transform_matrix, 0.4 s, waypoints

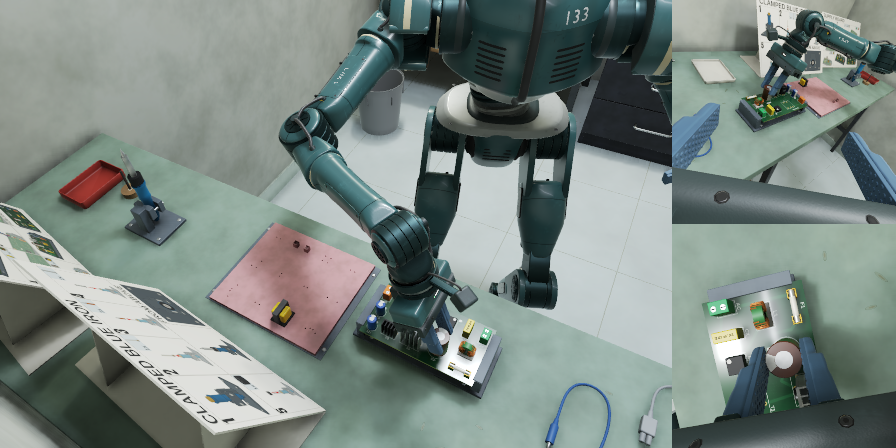R 577 -108 865, 13 33 -93, 94 -34 1, 29. L 423 218 1039, 37 -90 -24, -91 -40 10, 110. Base. Camera 970 -136 1562, -64 -19 -74, -20 98 -8
right matrix: 0.320 0.939 0.128 0.577 0.878 -0.344 0.332 -0.108 0.355 0.006 -0.935 0.865; gripper: 0.029
left matrix: 0.180 -0.913 0.366 0.423 -0.182 -0.396 -0.900 0.218 0.967 0.096 -0.238 1.039; gripper: 0.110
base: 0.000 0.000 0.000

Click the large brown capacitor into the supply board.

right matrix: 0.319 0.939 0.127 0.577 0.879 -0.344 0.331 -0.108 0.354 0.006 -0.935 0.856; gripper: 0.000
